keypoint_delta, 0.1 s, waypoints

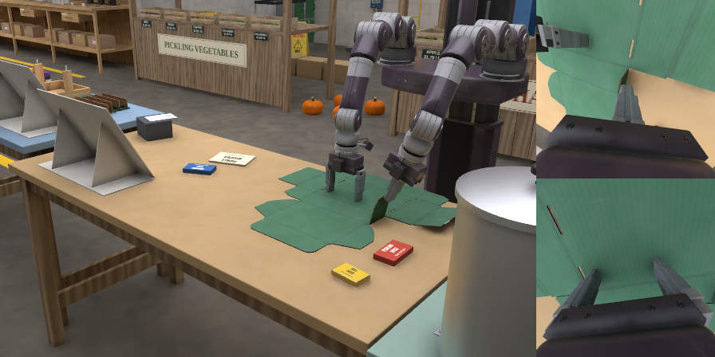R 225 647 1544, -1 100 -1, 72 0 -69, 93. L 324 584 1368, -27 93 25, 67 36 -64, 0. Base. Camera 662, 0 36 93, 100 0 0

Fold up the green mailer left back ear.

R501510501498501502504500496 L439530554553510453545520461 B500501500
